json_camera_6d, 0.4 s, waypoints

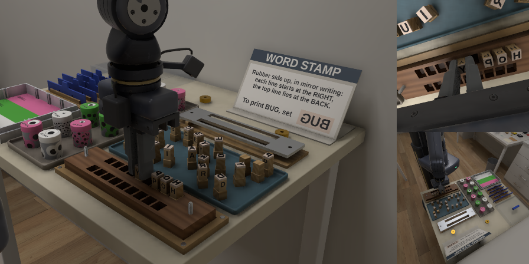R -81 50 594, -1 91 41, 74 28 -61, 11. Base. Camera 333, 1 -91 -41
{"arm": {"position": [-0.081, 0.050, 0.594], "rotation": [0.671, -0.300, 0.678, 0.742, 0.285, -0.607], "gripper": 0.011}, "base": [0.000, 0.000, 0.000]}

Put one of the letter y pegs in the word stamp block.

{"arm": {"position": [-0.082, 0.049, 0.593], "rotation": [0.671, -0.300, 0.678, 0.741, 0.285, -0.608], "gripper": 0.019}, "base": [0.000, 0.000, 0.000]}
